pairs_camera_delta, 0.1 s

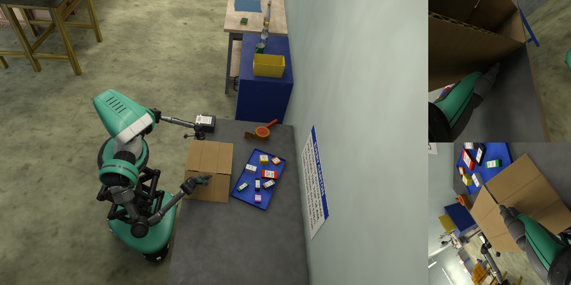R -75 141 1791, 8 -82 57, 39 55 74, 26, tips 56 104 74, 27 143 97, 10 145 111, -18 145 97, -40 123 85. L -71 107 2149, 12 72 69, -30 -63 71, 30, tips 55 -104 74, 27 -144 97, 3 -154 101, -17 -145 97, -39 -121 88. Base. Camera 2457, 3 -65 -76

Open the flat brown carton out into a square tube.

R: position x=+2 y=-1 z=+16 rotation rx=+3.5 ry=-2.1 rz=-0.7 grip=+8 thumb thumb_x=+0 thumb_y=+0 thumb_z=+0 index index_x=+0 index_y=+0 index_z=+0 middle middle_x=-10 middle_y=+18 middle_z=-21 little little_x=+0 little_y=+0 little_z=+0 | L: position x=+2 y=+0 z=+2 rotation rx=-0.1 ry=+0.2 rz=+0.4 grip=+2 thumb thumb_x=+0 thumb_y=+0 thumb_z=+0 index index_x=+0 index_y=-3 index_z=-6 middle middle_x=+4 middle_y=-3 middle_z=-5 ring ring_x=+0 ring_y=+1 ring_z=+1 little little_x=-1 little_y=-2 little_z=-3 | base forward=+0 left=+0 turn_left=+0.0
